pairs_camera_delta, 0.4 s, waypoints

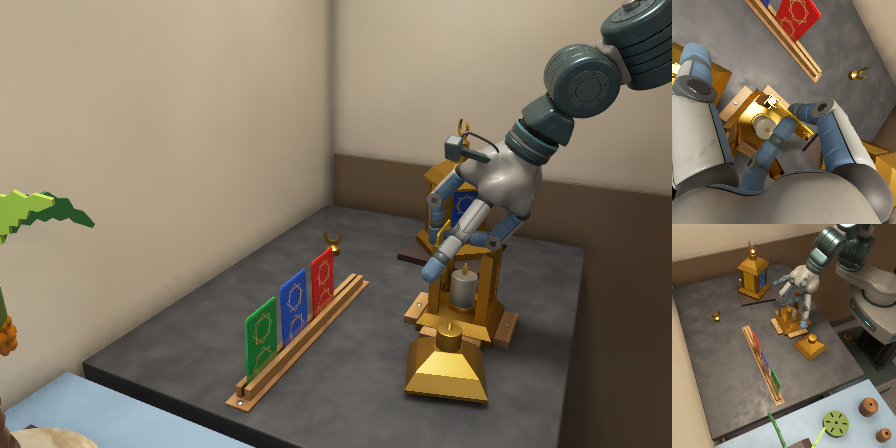R 161 27 743, -45 73 52, 44 -33 84, 160, tips 0 -113 147, 19 0 158, 0 112 147, 8 0 142. Base. Camera 414, 1 -93 -36

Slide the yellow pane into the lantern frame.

position x=+0 y=+17 z=+7 rotation rx=+0.0 ry=-0.1 rz=+0.0 index index_x=-13 index_y=+0 index_z=-7 middle middle_x=+0 middle_y=+0 middle_z=+0 ring ring_x=+3 ring_y=+0 ring_z=-2 | base forward=+0 left=+0 turn_left=+0.0
